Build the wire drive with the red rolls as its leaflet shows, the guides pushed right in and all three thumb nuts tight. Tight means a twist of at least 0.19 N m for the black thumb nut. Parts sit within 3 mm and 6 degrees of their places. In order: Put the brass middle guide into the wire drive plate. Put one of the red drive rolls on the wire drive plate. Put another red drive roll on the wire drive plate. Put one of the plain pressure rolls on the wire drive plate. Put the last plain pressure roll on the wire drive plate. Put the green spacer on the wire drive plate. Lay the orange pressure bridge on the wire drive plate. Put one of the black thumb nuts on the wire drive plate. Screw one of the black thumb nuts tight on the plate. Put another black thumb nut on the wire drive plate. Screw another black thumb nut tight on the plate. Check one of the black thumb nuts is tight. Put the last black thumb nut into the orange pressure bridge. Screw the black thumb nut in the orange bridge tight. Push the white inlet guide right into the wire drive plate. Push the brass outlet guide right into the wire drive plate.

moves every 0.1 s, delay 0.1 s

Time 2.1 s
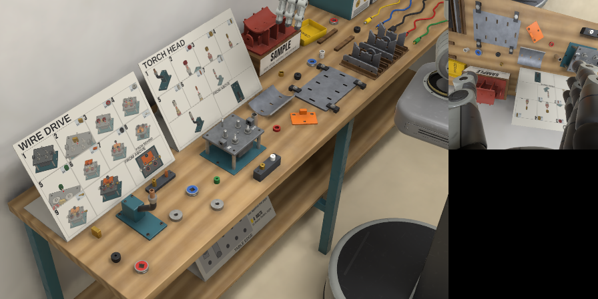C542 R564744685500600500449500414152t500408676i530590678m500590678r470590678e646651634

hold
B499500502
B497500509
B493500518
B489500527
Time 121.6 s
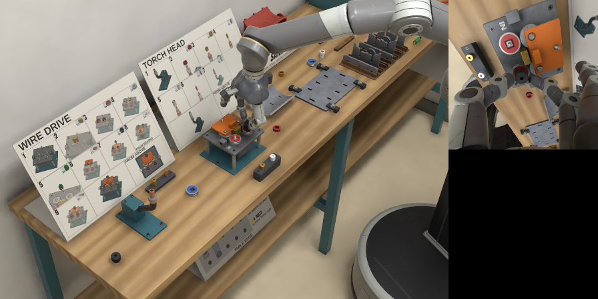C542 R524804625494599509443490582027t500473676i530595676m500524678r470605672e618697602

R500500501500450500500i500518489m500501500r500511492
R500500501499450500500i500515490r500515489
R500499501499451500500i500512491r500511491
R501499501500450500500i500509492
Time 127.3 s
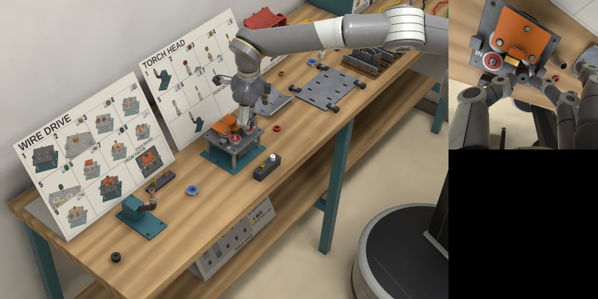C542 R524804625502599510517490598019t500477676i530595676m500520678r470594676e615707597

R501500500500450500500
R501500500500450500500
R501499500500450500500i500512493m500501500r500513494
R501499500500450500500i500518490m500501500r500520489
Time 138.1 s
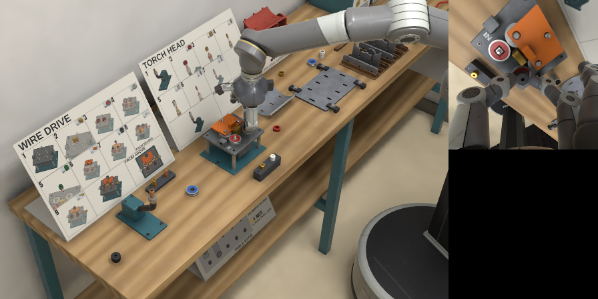C542 R524805625499599510496490599019t500477676i530597675m500519678r470595676e616702598

R499500501500550499500
R499500501500546499500
R499500501500528500500
R500500501500510500500e499506498
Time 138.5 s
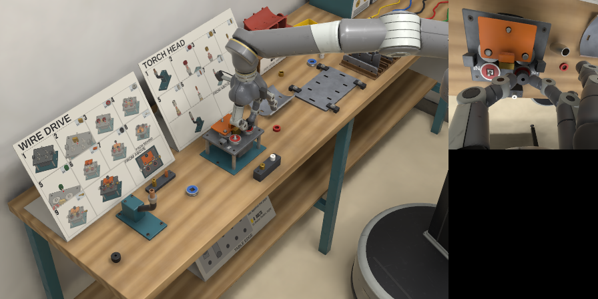C542 R524805625507599508561490578019t500477676i530595676m500519678r470595676e613711596

hold
hold
R500497501500477500500t500507498m500490497
R500496501500456500500t500502499m500497499
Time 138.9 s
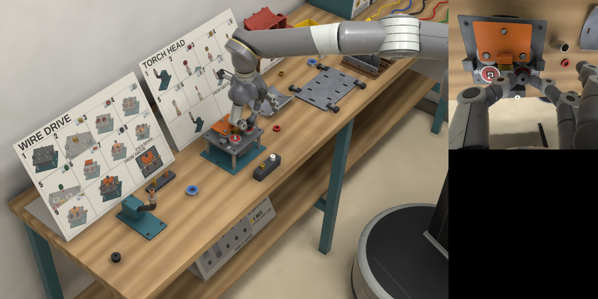C542 R524805625507599508561490579019t500477676i530595676m500519678r470595676e612713596

R501496500500450500500t500499500m500501500
R501499500500450500500t500497500m500504500
R501500501500450500500t500496500m500506501
R501500501500450500500
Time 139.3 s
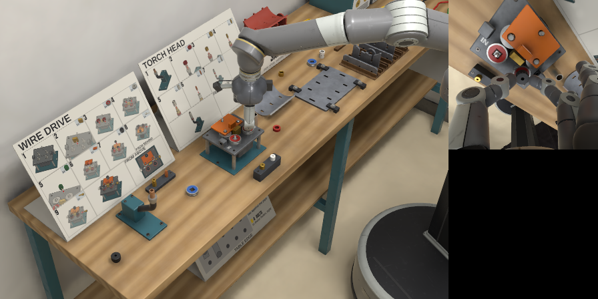C542 R524804625499599510488490599021t500476676i530595676m500520677r470595676e615704598

R501500500500449500500t500498500
R501500500500450500500t500498500
R501499500500450500500t500499500i500513493m500501500r500513493
R501499500500450500500i500517491m500502500r500520489
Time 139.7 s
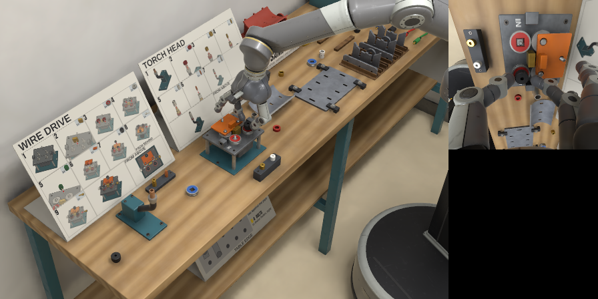C542 R524804625492599507422490562027t500473676i530595676m500523678r470595676e618695605

R500499501500450500500i500519489r500520488
R500500501500450500500i500514490r500516489
R500500501499450500500r500511491
R500500501499450500500i500505496e497499524
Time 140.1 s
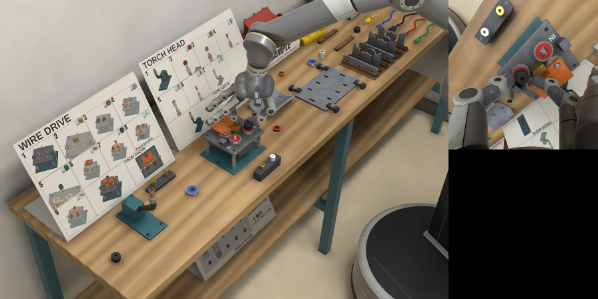C542 R524804625489599499401489489028t500473676i530616665m500525678r470618663e619689616

R500499501500450500500r500505496
R500500499500450500500i500505495
R499500501500450500500i500505496
R499500501500450499500i500505496
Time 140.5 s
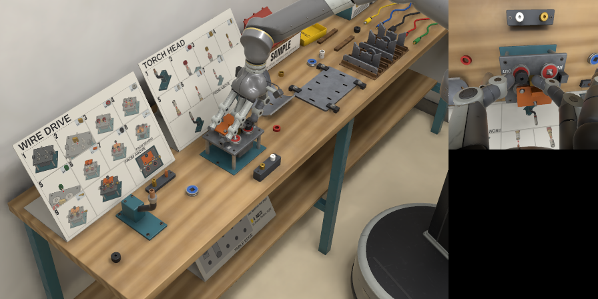C542 R524804625493599492438489422029t500473676i530619662m500525678r470625657e617689626

R500500500500450499500i500508493
R500500500500450500500i500505496
R500501501500450500500
R499502500500450500500
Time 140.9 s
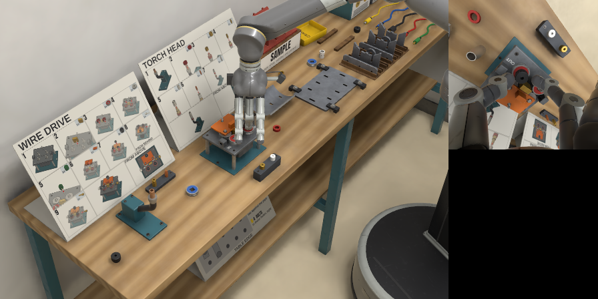C542 R524804625501599490510490401029t500473676i530625657m500525678r470625657e614694635

R499503499500450500500
R500503499500454499500
R500502500500472499500
R499501500500491500500
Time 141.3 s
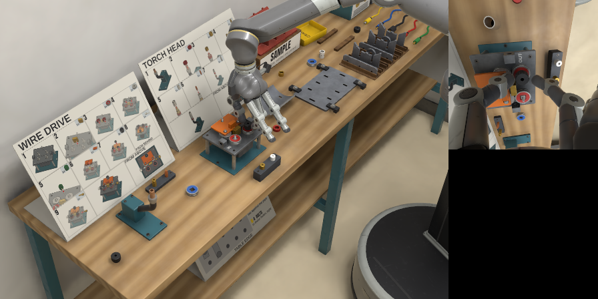C542 R524805625508599493572489432028t500473676i530625657m500525678r470625657e611700638

hold
hold
R500500500500502500500t500503500m500496500
R501500500500506500500t500504500
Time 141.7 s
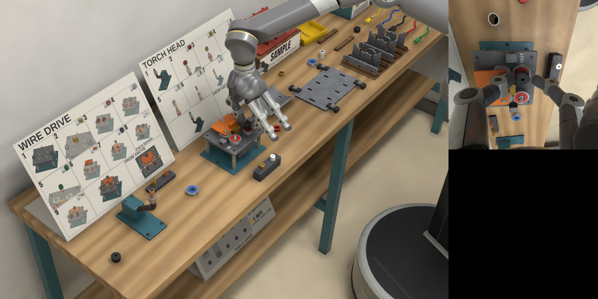C542 R524805625508599493574490434028t500473675i530625657m500525678r470625657e610701638

R501500500500523500500m500496500
R501500500500541500500t500499500m500496500
R501499500500549500500m500495500
R501499500500550500500t500501500m500498500
